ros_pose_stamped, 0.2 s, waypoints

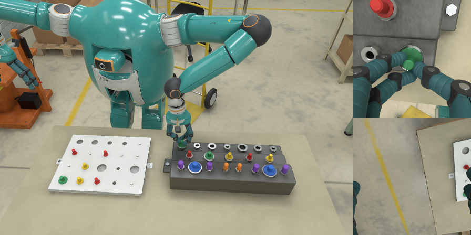R 340 -285 277, 0 0 -100, 0 100 0, 126, tips 0 -75 146, 12 74 147, -12 74 147. L 303 317 77, 4 11 -99, 17 -98 -10, 0, tips 0 8 145, 12 -15 148, -12 -1 144. Base. Camera 960 456 830, -71 -17 -69, -23 97 0
right_pose: {position: {x: 0.3401, y: -0.2851, z: 0.2767}, orientation: {x: 0.000, y: 1.000, z: 0.000, w: 0.002}}
right_gripper: {position: 0.1261}
right_thumb: {thumb_x: 0.0000, thumb_y: -0.0749, thumb_z: 0.1456}
right_index: {index_x: 0.0115, index_y: 0.0737, index_z: 0.1467}
right_middle: {middle_x: -0.0115, middle_y: 0.0737, middle_z: 0.1467}
left_pose: {position: {x: 0.3028, y: 0.3169, z: 0.0772}, orientation: {x: -0.995, y: -0.085, z: -0.026, w: 0.052}}
left_gripper: {position: 0.0000}
left_thumb: {thumb_x: 0.0000, thumb_y: 0.0083, thumb_z: 0.1446}
left_index: {index_x: 0.0115, index_y: -0.0146, index_z: 0.1479}
left_middle: {middle_x: -0.0115, middle_y: -0.0009, middle_z: 0.1438}
base: {forward: 0.0000, left: 0.0000, turn_left: 0.000}

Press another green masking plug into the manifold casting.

right_pose: {position: {x: 0.3402, y: -0.2851, z: 0.2762}, orientation: {x: 0.000, y: 1.000, z: 0.000, w: 0.001}}
right_index: {index_x: 0.0115, index_y: 0.0736, index_z: 0.1468}
right_middle: {middle_x: -0.0115, middle_y: 0.0736, middle_z: 0.1468}
left_pose: {position: {x: 0.3028, y: 0.3170, z: 0.0837}, orientation: {x: -0.995, y: -0.085, z: -0.026, w: 0.052}}
left_gripper: {position: 0.0032}
left_thumb: {thumb_x: 0.0000, thumb_y: 0.0109, thumb_z: 0.1446}
left_index: {index_x: 0.0115, index_y: -0.0171, index_z: 0.1478}
left_middle: {middle_x: -0.0115, middle_y: -0.0039, middle_z: 0.1437}
